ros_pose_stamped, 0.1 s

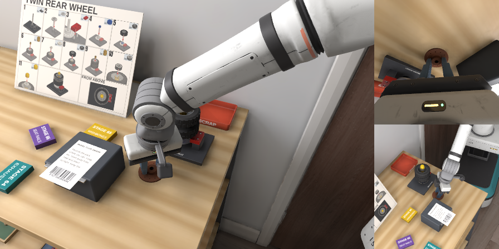R 683 -94 20, 14 -21 -97, 84 54 0, 25. Camera 553 304 492, 10 -77 -63, -99 -17 4
pose: {position: {x: 0.6835, y: -0.0945, z: 0.0202}, orientation: {x: 0.478, y: 0.869, z: -0.059, w: 0.111}}
gripper: {position: 0.0246}

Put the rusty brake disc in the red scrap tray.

pose: {position: {x: 0.6837, y: -0.0944, z: 0.0339}, orientation: {x: 0.478, y: 0.869, z: -0.059, w: 0.111}}
gripper: {position: 0.0011}
